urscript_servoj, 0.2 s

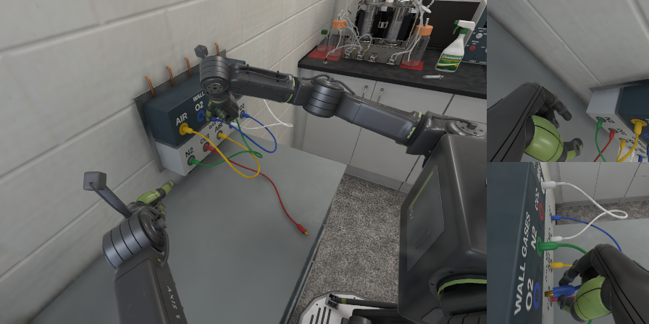R joints 98 7 -72 48 48 -114 159, 664 -160 285, 61 3 -79, -41 -85 -34, 2, tips 12 34 124, 20 58 126, 6 45 62, -10 43 56, -22 41 51. L joints 113 51 -111 89 -60 34 -87, 611 144 284, 15 -95 -27, -75 -28 60, 17, tips 15 -24 124, 15 -69 125, 7 -43 74, -10 -40 66, -21 -39 59. Torso joints 413. Base. Camera 268 399 694, 35 -66 -66, -90 -44 -4
servoj([1.7168, 0.1198, -1.2543, 0.8336, 0.8402, -1.9959, 2.7805]) # right
rq_move(249) # right
set_thumb([0.012, 0.034, 0.124]) # right
set_index([0.020, 0.058, 0.126]) # right
set_middle([0.006, 0.045, 0.062]) # right
set_ring([-0.010, 0.043, 0.056]) # right
set_little([-0.022, 0.041, 0.051]) # right
servoj([1.9668, 0.8872, -1.9348, 1.5531, -1.0431, 0.5909, -1.5181]) # left
rq_move(211) # left
set_thumb([0.015, -0.024, 0.124]) # left
set_index([0.015, -0.069, 0.125]) # left
set_middle([0.007, -0.043, 0.074]) # left
set_ring([-0.010, -0.040, 0.066]) # left
set_little([-0.021, -0.039, 0.059]) # left
set_torso([0.413])
set_base([0.000, 0.000, 0.0000])

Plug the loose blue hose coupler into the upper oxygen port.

servoj([1.7093, 0.1595, -1.2462, 0.8741, 0.8368, -2.0196, 2.7973]) # right
rq_move(255) # right
set_thumb([0.019, 0.054, 0.117]) # right
set_index([0.020, 0.037, 0.117]) # right
set_ring([-0.011, 0.042, 0.056]) # right
set_little([-0.021, 0.041, 0.051]) # right
servoj([1.9492, 0.8504, -1.9185, 1.5320, -1.0351, 0.5906, -1.5247]) # left
set_ring([-0.010, -0.041, 0.065]) # left
set_base([0.000, 0.000, 0.0199])
